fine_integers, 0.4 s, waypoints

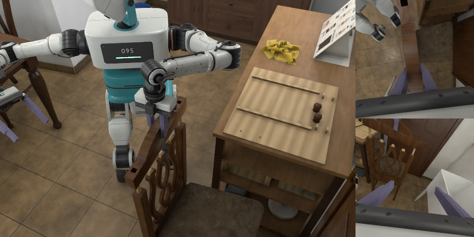R 436 -346 1035, 52 67 -53, 85 -45 27, 128. L 483 117 1038, 3 -2 -100, 45 89 0, 34. Base. Camera 1215 184 1880, -69 0 -73, 3 100 -3
43614,-34647,103500,-20651,-14680,-13388,12800,48267,11662,103827,7230,30207,-114,3384,0,0,0

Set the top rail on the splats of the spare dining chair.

43575,-34655,103515,-20648,-14681,-13394,12800,48210,11664,101825,7228,30204,-112,20,-20,-4,-4
